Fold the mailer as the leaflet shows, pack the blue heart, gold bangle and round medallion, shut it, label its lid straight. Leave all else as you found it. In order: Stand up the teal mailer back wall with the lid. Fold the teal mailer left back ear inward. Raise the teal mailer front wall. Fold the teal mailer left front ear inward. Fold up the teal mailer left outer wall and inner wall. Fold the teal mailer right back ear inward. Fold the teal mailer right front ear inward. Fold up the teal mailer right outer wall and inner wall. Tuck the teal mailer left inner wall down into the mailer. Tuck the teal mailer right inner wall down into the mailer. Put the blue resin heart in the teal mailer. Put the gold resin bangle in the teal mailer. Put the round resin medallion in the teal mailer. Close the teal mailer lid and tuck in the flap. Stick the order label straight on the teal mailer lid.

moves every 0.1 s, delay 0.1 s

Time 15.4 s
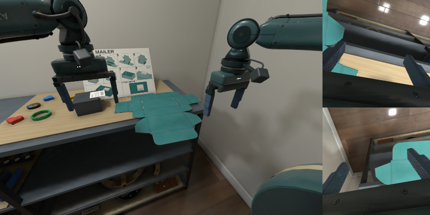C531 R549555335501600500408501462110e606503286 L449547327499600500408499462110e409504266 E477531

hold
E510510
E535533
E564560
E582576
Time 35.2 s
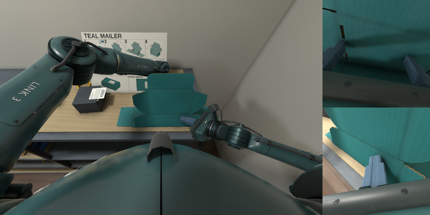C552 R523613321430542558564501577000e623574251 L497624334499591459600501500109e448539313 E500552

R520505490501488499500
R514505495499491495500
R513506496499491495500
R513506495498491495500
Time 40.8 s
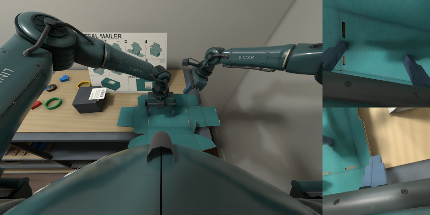C552 R530610360460591507500493600000e597534302 L497625333499599488600501500109e442529313 E500552

R500510473498499513500
R500512477498499512500
R500510484
R500507493
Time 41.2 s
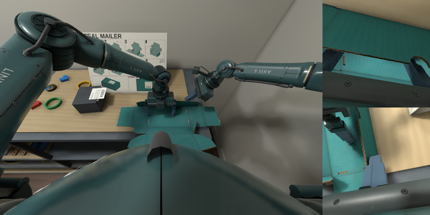C552 R530613348443582504500495600000e608541294 L497625334499599488600501500109e442529313 E500552

R500505498499500500500
R500504499
hold
R501504502
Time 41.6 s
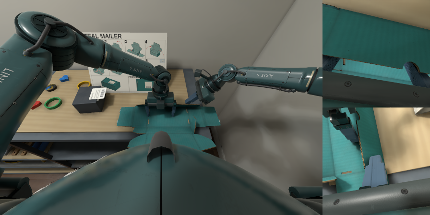C552 R530614346441581503500496600000e609542293 L497625334499599488600501500109e442529313 E500552

R509502516499500501500
R519502530499500502500
R529509532498500502500
R533515523497500501500e494510504
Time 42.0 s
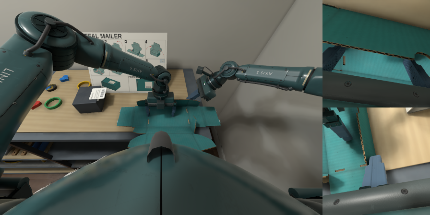C552 R536614354440580503500497600000e607545294 L497625333499599488600501500109e442529313 E500552

R525511504
R512501486498500500500
R493494475
R476492474
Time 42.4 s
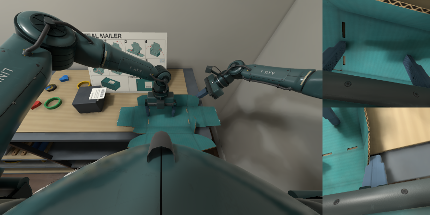C552 R544617354439579500500500600000e609546293 L497625333499599488600501500109e442528313 E500552

R463496482
R460503493
R462507505
R467507513
